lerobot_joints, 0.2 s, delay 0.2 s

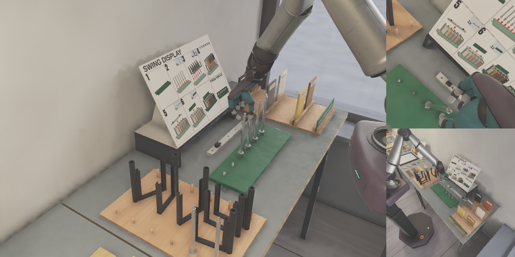R joints 16 45 -33 103 61 34 -74, 435 -283 175, -31 7 -95, 92 -23 -32, 16, tips 15 25 125, 15 69 125, 7 43 74, -10 40 66, -22 39 60. Torso joints 831. Base. Camera 393 773 773, 17 -83 -53, -98 -21 1
{"j1.pos": 15.9, "j2.pos": 44.5, "j3.pos": -32.7, "j4.pos": 103.0, "j5.pos": 60.8, "j6.pos": 33.9, "j7.pos": -74.0, "grip.pos": 16, "thumb_x.pos": 14.9, "thumb_y.pos": 25.3, "thumb_z.pos": 124.7, "index_x.pos": 15.1, "index_y.pos": 68.9, "index_z.pos": 125.3, "middle_x.pos": 6.5, "middle_y.pos": 43.1, "middle_z.pos": 73.7, "ring_x.pos": -10.1, "ring_y.pos": 40.4, "ring_z.pos": 65.9, "little_x.pos": -21.6, "little_y.pos": 38.7, "little_z.pos": 59.8, "t1.pos": 830.7, "forward.pos": 0.0, "left.pos": 0.0, "turn_left.pos": 0.0}

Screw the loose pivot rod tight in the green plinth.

{"j1.pos": 26.7, "j2.pos": 46.4, "j3.pos": -21.7, "j4.pos": 93.5, "j5.pos": 45.9, "j6.pos": 52.2, "j7.pos": -122.0, "grip.pos": 16, "thumb_x.pos": 14.7, "thumb_y.pos": 24.7, "thumb_z.pos": 124.7, "index_x.pos": 15.0, "index_y.pos": 68.6, "index_z.pos": 125.2, "middle_x.pos": 6.5, "middle_y.pos": 43.3, "middle_z.pos": 73.7, "ring_x.pos": -10.1, "ring_y.pos": 40.5, "ring_z.pos": 65.5, "little_x.pos": -21.2, "little_y.pos": 39.2, "little_z.pos": 59.5, "t1.pos": 831.2, "forward.pos": 0.0, "left.pos": 0.0, "turn_left.pos": 0.0}
